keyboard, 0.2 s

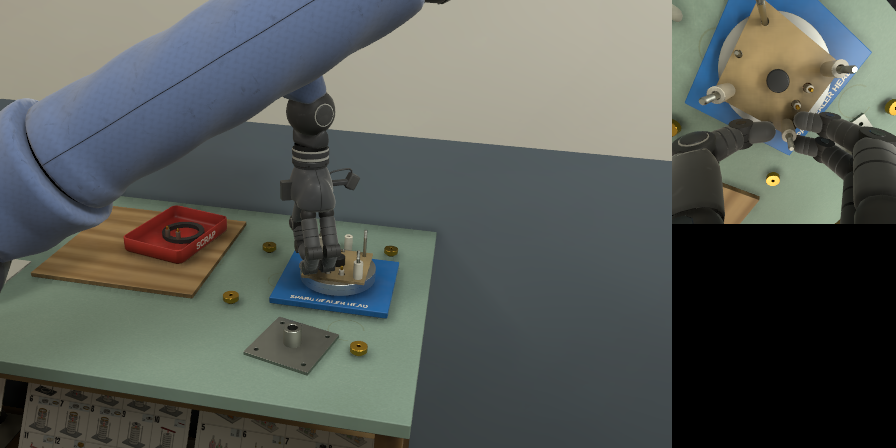R -24 562 1021, 2 100 -7, 33 -7 -94, 19, tips 0 -21 159, 15 20 160, -15 20 160. Base. Camera 620, 2 43 90, 100 -4 0

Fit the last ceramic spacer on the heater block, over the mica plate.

> d1 r7 x1
